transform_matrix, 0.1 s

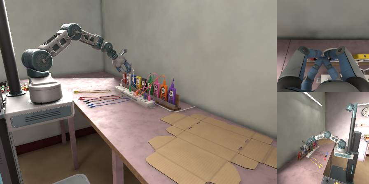R 698 318 141, 67 -2 -74, -53 -71 -47, 6, tips 0 -17 154, 16 0 154, 0 8 150, -8 0 150. Base. Camera -42 -921 416, 54 79 -30, 83 -56 1
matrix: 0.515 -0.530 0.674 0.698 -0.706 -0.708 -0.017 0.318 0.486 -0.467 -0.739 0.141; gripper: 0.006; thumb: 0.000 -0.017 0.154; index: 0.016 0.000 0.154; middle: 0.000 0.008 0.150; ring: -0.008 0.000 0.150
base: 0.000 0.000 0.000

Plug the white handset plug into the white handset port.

matrix: 0.524 -0.539 0.659 0.698 -0.704 -0.710 -0.021 0.317 0.479 -0.453 -0.752 0.134; gripper: 0.000; thumb: 0.000 0.013 0.132; index: -0.027 0.000 0.116; middle: 0.000 -0.026 0.119; ring: 0.026 0.000 0.119
